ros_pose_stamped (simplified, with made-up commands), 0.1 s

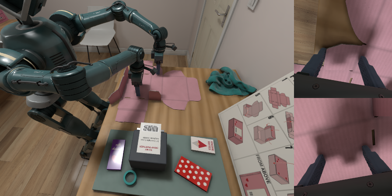R 485 -36 15, 2 0 -100, 0 -100 0, 76. L 580 141 19, 0 -5 -100, 0 -100 5, 67. Base. Camera 589 -575 539, -8 67 -74, 100 10 -2
right_pose: {position: {x: 0.4847, y: -0.0363, z: 0.0148}, orientation: {x: -1.000, y: 0.001, z: -0.009, w: 0.001}}
right_gripper: {position: 0.0762}
left_pose: {position: {x: 0.5798, y: 0.1405, z: 0.0192}, orientation: {x: 1.000, y: -0.001, z: -0.002, w: 0.025}}
left_gripper: {position: 0.0665}
base: {forward: 0.0000, left: 0.0000, turn_left: 0.000}

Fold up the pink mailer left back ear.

right_pose: {position: {x: 0.4808, y: -0.0353, z: -0.0012}, orientation: {x: -1.000, y: 0.003, z: -0.001, w: 0.008}}
right_gripper: {position: 0.0763}
left_pose: {position: {x: 0.5801, y: 0.1325, z: 0.0352}, orientation: {x: 1.000, y: -0.001, z: -0.002, w: 0.025}}
left_gripper: {position: 0.0595}
